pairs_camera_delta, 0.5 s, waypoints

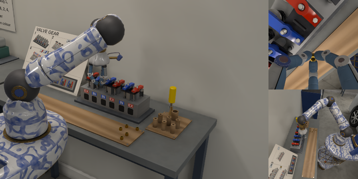R -157 -34 1457, -4 91 42, -35 38 -86, 7, tips 0 -12 146, 10 5 146, -10 6 146. Base. Camera 737, 4 -90 -43

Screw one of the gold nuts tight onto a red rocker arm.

position x=-41 y=-68 z=+82 rotation rx=+0.8 ry=-15.1 rz=-7.1 grip=-7 thumb thumb_x=+0 thumb_y=+10 thumb_z=-5 index index_x=-12 index_y=-7 index_z=-7 middle middle_x=+12 middle_y=-6 middle_z=-7 | base forward=+1 left=+0 turn_left=+0.0
